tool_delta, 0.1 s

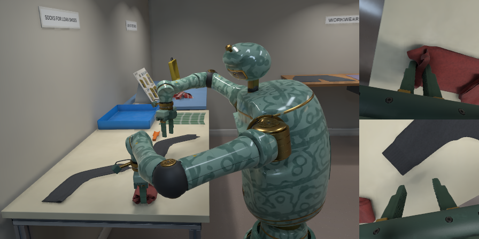R -74 454 1378, 1 100 -1, 52 0 86, 49. L -148 551 948, -1 100 7, -5 -7 100, 14. Base. Camera 566, -1 27 96, 100 4 0

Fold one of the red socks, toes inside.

R501499500 L500507507501499500493 B500500500
